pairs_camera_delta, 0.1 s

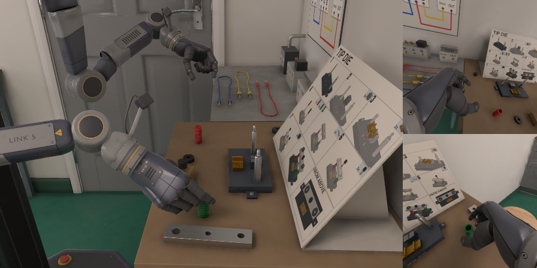R 0 114 685, 63 42 65, 53 37 -76, 29, tips 15 16 124, 15 76 126, 7 44 74, -10 40 66, -21 39 60. L 6 -176 1045, 17 92 -35, -98 12 -16, 31, tips 15 -15 124, 15 -78 125, 6 -44 74, -10 -40 66, -21 -39 60. Base. Camera 468, -3 -89 -45

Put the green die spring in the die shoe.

R: position x=+0 y=+5 z=+2 grip=-5 thumb thumb_x=+0 thumb_y=+3 thumb_z=+0 index index_x=+0 index_y=-5 index_z=+0 middle middle_x=+0 middle_y=+0 middle_z=+0 ring ring_x=+0 ring_y=+0 ring_z=+0 little little_x=+0 little_y=+0 little_z=+0 | L: position x=+0 y=+0 z=+0 grip=+1 thumb thumb_x=+0 thumb_y=+0 thumb_z=+0 index index_x=+0 index_y=+0 index_z=+0 middle middle_x=+0 middle_y=+0 middle_z=+0 ring ring_x=+1 ring_y=+0 ring_z=-1 little little_x=+0 little_y=-1 little_z=+0 | base forward=+0 left=+0 turn_left=+0.0
